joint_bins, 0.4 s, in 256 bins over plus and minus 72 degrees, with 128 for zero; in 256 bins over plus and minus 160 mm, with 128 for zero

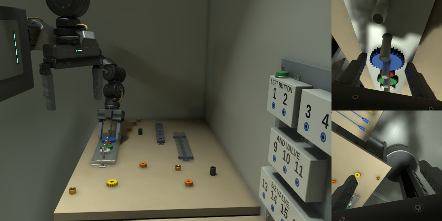R joints 131 33 -113 128 -70 28 -141, 419 -222 356, 0 0 -100, -59 -80 0, 110. L joints 65 76 -101 111 -47 7 23, 334 391 39, -5 -46 -89, 99 -10 0, 68. Torso joints 834. Base. Camera 654 -881 517, -5 96 -27, 100 6 0

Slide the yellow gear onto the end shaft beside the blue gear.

128 128 128 128 128 128 128 255 140 132 137 144 111 127 146 125 128 128 128 128
